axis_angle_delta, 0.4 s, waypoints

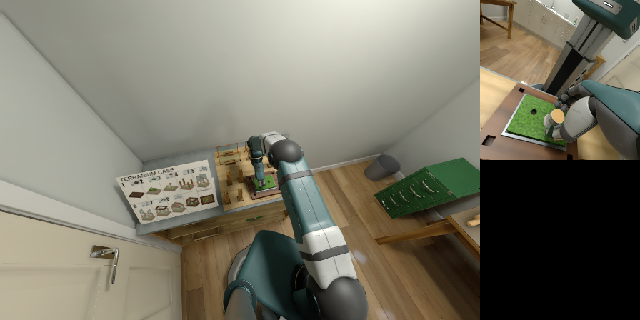R 434 295 921, 11 -16 -98, -90 -44 -2, 41, tips 15 19 125, 24 74 125, 6 75 125. Base. Head 28 56. Camera 3 207 1756, 49 27 -83, 48 -88 0

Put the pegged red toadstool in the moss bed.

position: -0.1 0.1 3.2; rotation: -0.23 -0.64 -0.73 0.6; gripper: 4.2; thumb: 0.0 -0.2 0.0; index: 0.0 0.3 0.0; middle: 0.0 0.2 0.0
base: 0.0 0.0 0.0
head: -0.1 0.0
